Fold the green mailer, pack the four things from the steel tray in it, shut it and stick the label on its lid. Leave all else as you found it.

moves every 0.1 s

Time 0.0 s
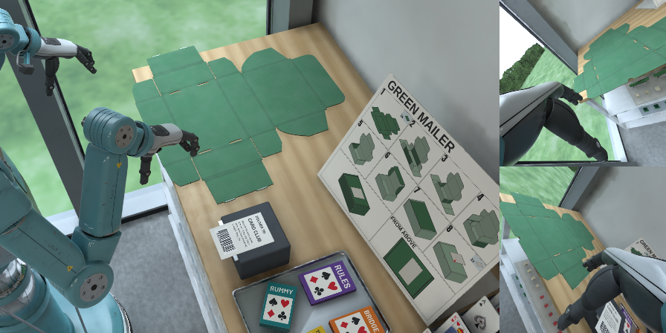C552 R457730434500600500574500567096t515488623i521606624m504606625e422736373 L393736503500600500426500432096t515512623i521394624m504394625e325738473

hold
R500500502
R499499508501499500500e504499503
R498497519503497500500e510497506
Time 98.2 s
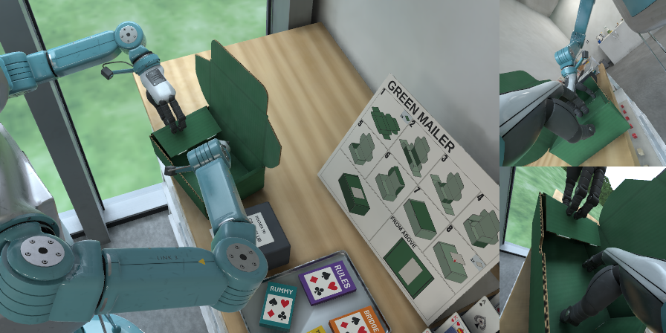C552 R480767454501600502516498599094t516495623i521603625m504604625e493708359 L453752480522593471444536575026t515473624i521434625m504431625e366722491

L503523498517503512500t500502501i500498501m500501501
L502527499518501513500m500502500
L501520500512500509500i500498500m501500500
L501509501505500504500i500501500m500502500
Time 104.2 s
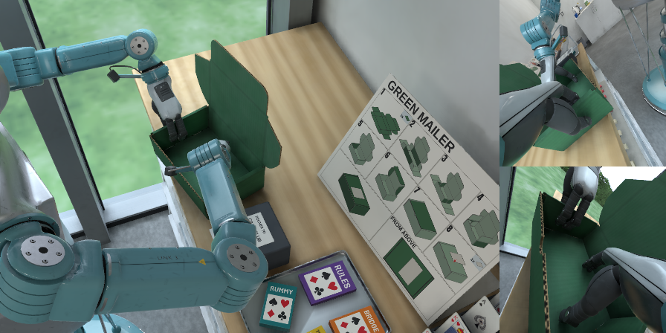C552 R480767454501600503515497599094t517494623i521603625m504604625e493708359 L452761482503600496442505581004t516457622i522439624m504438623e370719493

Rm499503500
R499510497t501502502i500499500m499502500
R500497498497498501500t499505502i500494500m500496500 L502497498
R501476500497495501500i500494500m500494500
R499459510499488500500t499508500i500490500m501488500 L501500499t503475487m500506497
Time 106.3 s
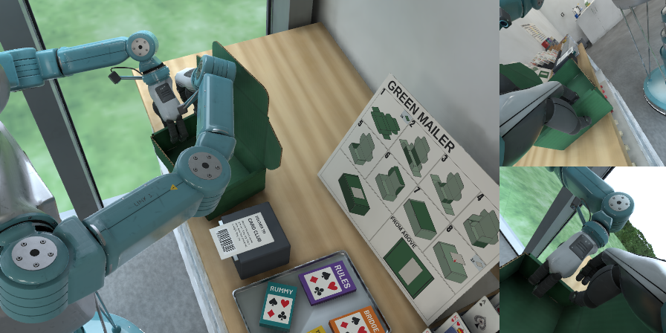C552 R466743488502600510445493583022t515526625i521562626m504565625e478692394 L453761481503600496442506581004t516456622i522438624m505437623e371719492

Rt500506500i500495500m500495500
Rt500506500i500494500m500495500
R500503500t500506500i500494500m500495500 Lt503481491i498513496m500507497
R500510500t500506500i500494500m500495500e499501501 Lt502486494i498509497m500505497
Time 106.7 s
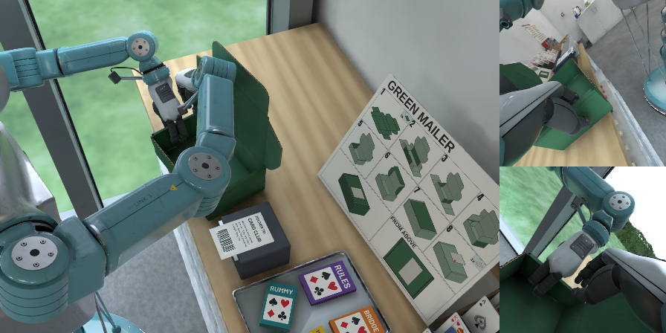C552 R466744488501600510445493583009t515533625i521556626m504559625e478692394 L453761481503600496442506581004t516457622i521438624m505437623e371719492

R500516500t500506500i500494500m500495500e498502502 Lt501491497i499506499m500504498
R500516500t500506500m500495500 Lt501494498i500504499m500502499
R500512500t500506500m500495500 Lt501495499i500503500m500501500
R500506500t500503499i500497499m500499500 Lt501496499i500502500
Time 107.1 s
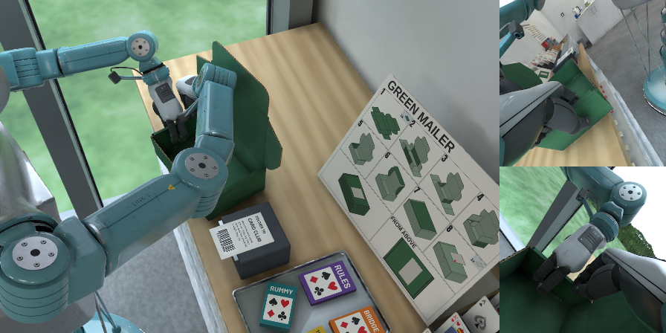C552 R466749488501599510445492583000t515539625i521551626m504554626e477693394 L452761481503600496442506581006t515458623i521437625m505437623e371719492

Rt500506498i500494498m500498499 Lt501497499m500501500
Rt500508497i500493498 Lt501496499i500503499
hold
Rt501508497i499493497m500498499 Lt501497499
hold
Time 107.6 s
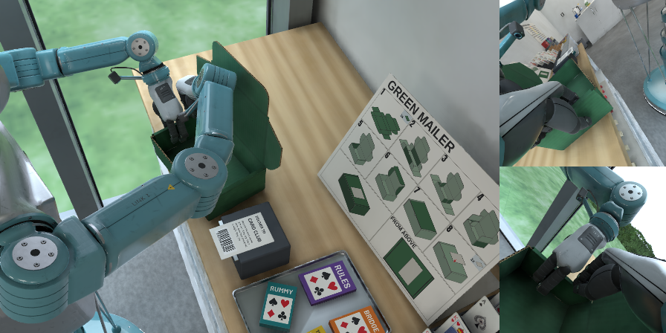C552 R466749488501599510445492583000t515540624i522550625m504553625e477694394 L453761481503600496442506581006t516457623i521437625m505436623e371719492

R502500495499500499500
R508488484498500498500 Lm500501500
R515479472497499498500i499493498
R520483463497499498500t501503499i500497499m500501500
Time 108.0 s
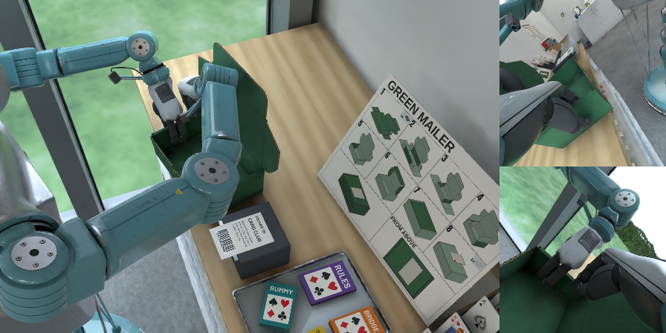C552 R469745482504600508445495583000t515542624i521550625m504552624e483691389 L453761481503600496442506581006t516458623i521437625m505436624e371719492

R521494457496500498500t501498500i500504500m500504500e530491464 Li500503500
R522499455495500498500t500495501i500509501m500505501
R522500454495500498500 Lt500498499
R522500454495500498500t500496501i500505500m500503501
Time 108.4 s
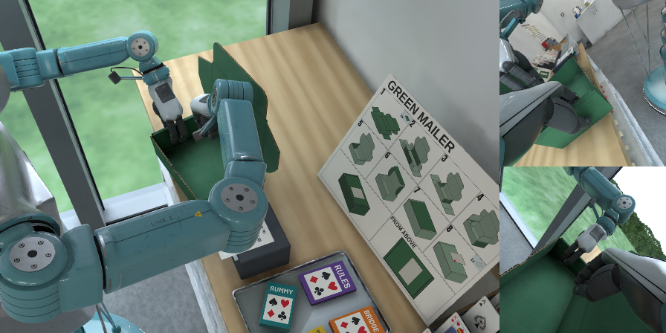C552 R478743463507600503445502583004t515538624i521557626m504556625e495688373 L453761481503600495442506581007t516458623i521437625m505436624e371719492

R523500455496500498500t500496500i500502499m500503500
R523499455496500498500e515491462
R522500456495500498500i500502500m500502500e512491463
R520501459495500498500t500498500m500502500
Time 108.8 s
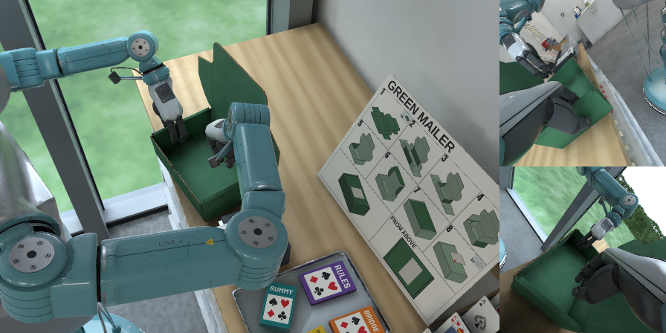C552 R488743444511599497445508583010t515534624i521559625m504559625e501686356 L453761481503600496442506581007t516458623i521437625m505436624e371719492

R517505466496500498500
R510511481
R503515493
R500514499
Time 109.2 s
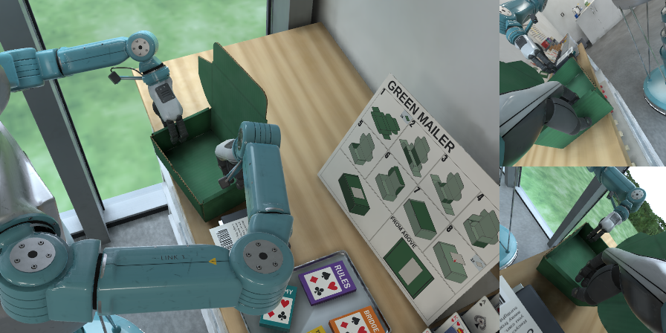C552 R492747434512599494445512583012t515533624i521560626m504560625e502687349 L453761481503600496442505581007t516458623i521437625m505436624e371719492

R501510500
hold
hold
R500504501m499505503
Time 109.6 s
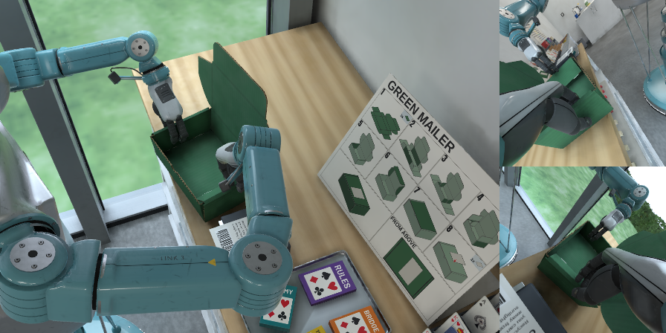C552 R492748434512599494445512583010t515533624i521560626m505556623e502688349 L453761481503600496442505581007t515458623i521437625m505436624e371719492

Rm499506503
Rm499507504
Rm499508504
R501504500502500501500t501498500i500503499m500511504 Lt501493498i499505498m500503499
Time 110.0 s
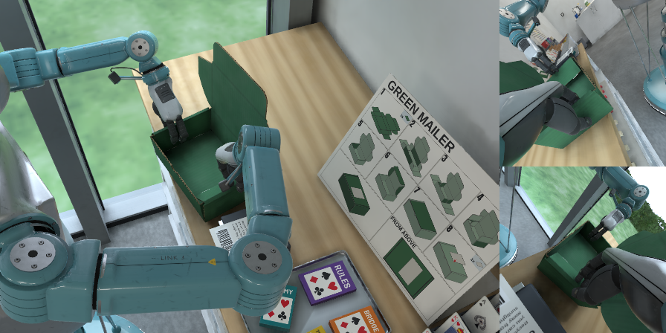C552 R492748435512599494445512583010t515533624i521560626m504556623e502688349 L452761481503600496442505581007t515458623i521437625m505436624e371719492

R501505499508501505500m500512504 Lt502482493i499512496m500507497
R502506498514502509500t500497500i500505499m500514504 Lt504474487i499518493m500510496
R503507497516503511500i500503500m499513504
R502509499516503511500t500496500i500503501m499516504 Lm500510496
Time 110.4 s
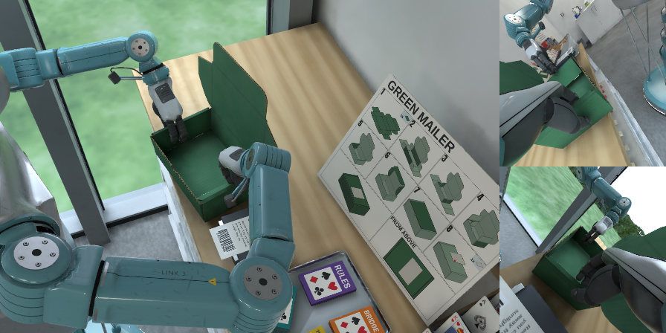C552 R492749435504600508446495584016t515531624i521564625m504560624e501693340 L452761481503600496442505581004t515456623i521438625m504437623e371719492

R501513504513501507500t500496500i500502501m499517504
R499518507507499503500t500496500i500503500m499519504
R499518510501499498500t500497500i500502500m500506501e498505511
R501519508496499493500i500501500m501494498
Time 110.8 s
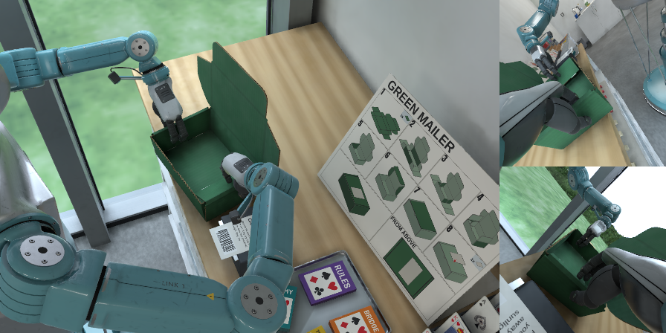C552 R492755437497597523448479583032t515527624i521568625m503578628e499699339 L452761481503600496442505581004t516456623i521438625m504437623e371719492

R501520506493499491500m501490498
R501518504494500492500 Lt502483493i500512496m500506497
R500510502497500495500 Lt500496498i500503499m500502499
Lt500501500i500499500m500499500
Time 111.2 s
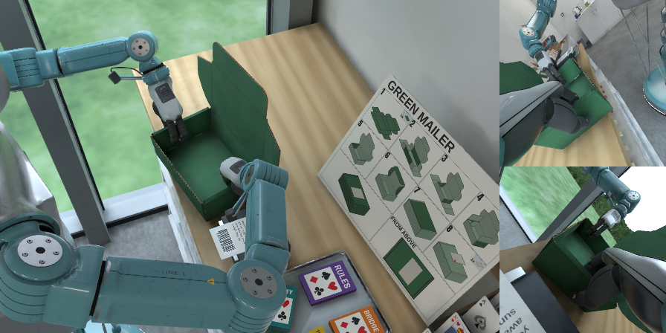C552 R493761439506599515446490583028t515526624i521569626m504569626e499699344 L452761481503600495442506581004t515457623i521438625m504437623e371719492

R500501500 Lt500501500i500498500m500499500
Lt500501500i500498500m500498500
Lt500502500i500498500m500497500
Ri499499500
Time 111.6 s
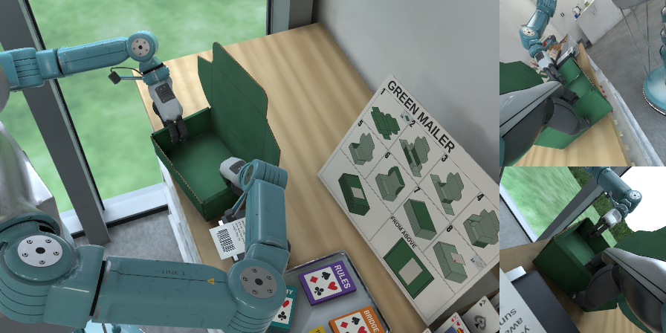C552 R493762439507599515446491583028t515526624i521569625m504569626e499699344 L453761481503600496442505581009t515459623i521435625m504434624e371719492

hold
Lt500506500i500497500m500497500
Ri500498500 Lt500516501i500491500m500491501
Lt500518501i500489500m500489501
Lt500515501i500493500m500492501
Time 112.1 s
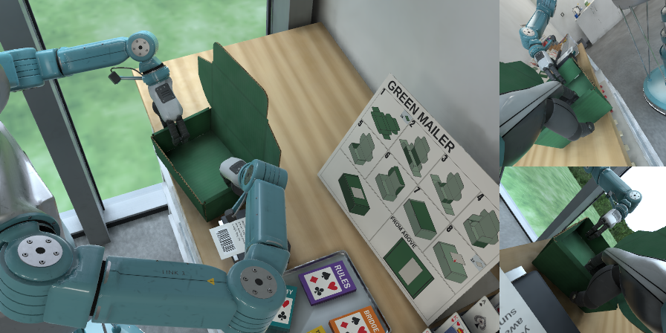C552 R493762439507599515446491583028t515526624i521568626m504568626e499699344 L453761481503600496442505581030t515472624i521427625m504426624e371719492

Li500499500m500498501
Lt500504500i500501500m500502501
Ri501499499 L500494500m500503500
L501476498500501500500m500502500
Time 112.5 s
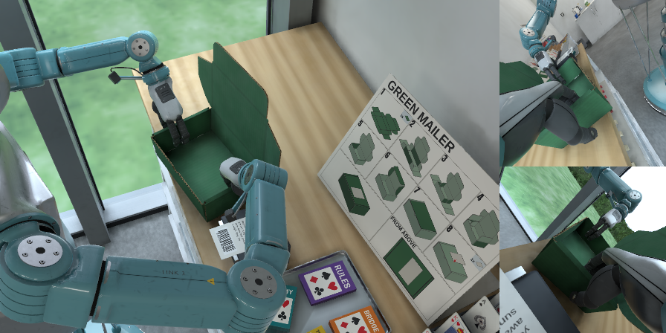C552 R493762439507599515446491583028t515525624i521568626m504568626e499699344 L452761481503600496442505581040t515480624i521426625m504425625e371719492

L503460496t500499500m501500500
L506459491501501500500t500495500i500502500m500501500e508485509
L510469483502500500500t500497500i500503500m500503500
L516486470503498501500t500496500i500504500m500505500
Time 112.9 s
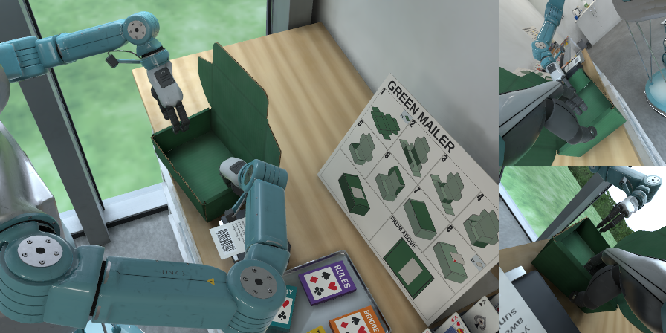C552 R493762439507599515446491583028t515525624i522568625m504568626e499699344 L455745477503600497443504582036t515477624i521427625m504426625e374714495

L520500461504497501500t500497500i500504500m500505500
Ri499500500 L521512459503497500500t500497500i500504500m500505500
L519520462502498499500t500497500i500504500m500505500
L516528465501498499500t500497500i500504500m500504500
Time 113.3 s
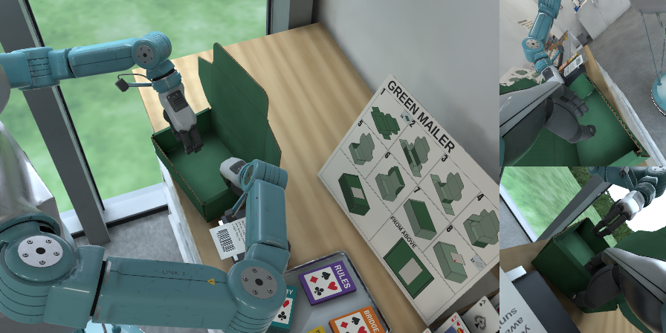C552 R493762439507599515446491583028t515525624i521568625m504568626e499699344 L463749461503600502440500580027t515474624i521432625m504432625e382717490

L514532469501499499500t500494498i500504499m500502499
L512532475501499498500t500501500i501500500m500501500
Rt501501500i500499501 L509529481t500499500i500501500
L504526490t501491498i500506498m500504499
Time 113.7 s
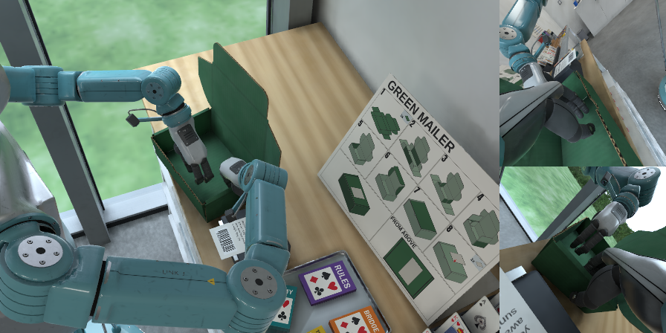C552 R493762439507599515446491583028t515525624i521568625m504568626e499699344 L468762450504600503438500579023t515472624i521434625m504434625e385723482

L502520497t502479494i499513496m500507498
Lt500500501i500500501m500501501
L500503500t500501500i500499501m500500501
L499501501t499512504i501491503m500496502
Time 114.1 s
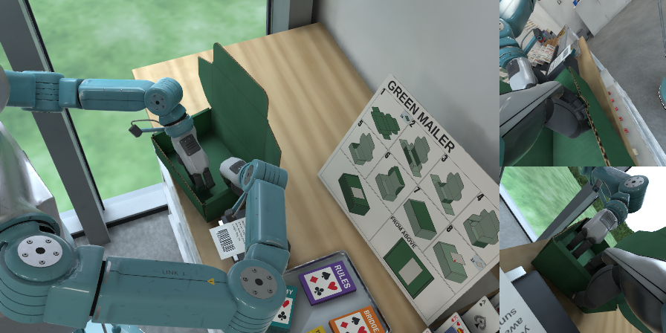C552 R493761439507599515446491583028t515525625i521568626m504568626e499699344 L469767449505600503438500579008t516463622i521442623m504438625e385725480

Ri501499499 Lt499509502i501491502m500496501
Lt499509503i501491503
Ri501497499m500498500 Lt499509502i500492502m500498500
R503501500498500499500t500501500i500499500m500494500 L499504501t499508502i500493502m500501500
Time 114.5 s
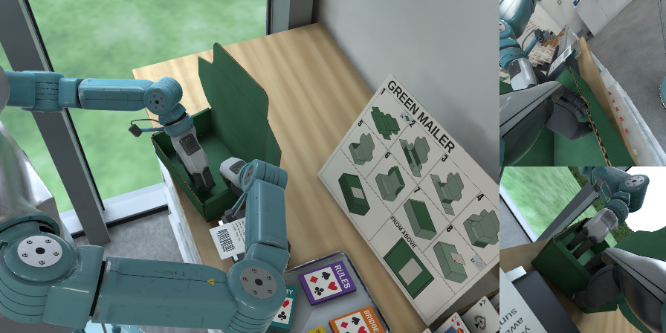C552 R493762439507599515446491583028t515525625i522568625m504568626e499699344 L469766449505600503438501579018t515469624i521437625m504435626e385725481

R506502500497499498500 L499505501t499507501m500501500
R507502500497499499500t500503500i499499500m500499500 L499506501
R505502498t501515496i499491497m500496497
R504502498t502527491i499483495m500493496
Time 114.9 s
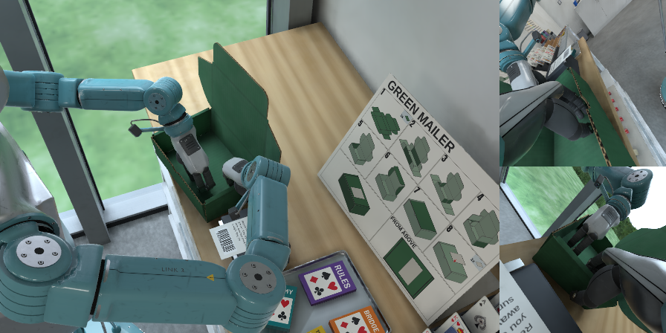C552 R495762438508599512445495583022t516529624i521566625m504566626e499698346 L469766449505600503438501579020t515470624i521436625m504436626e385725481

Rt503530487i499480492m500489495
R500498501t502523489i499485494m500493497 Lt500506501
R499495502t502521490i500485494m500493498
R499493502
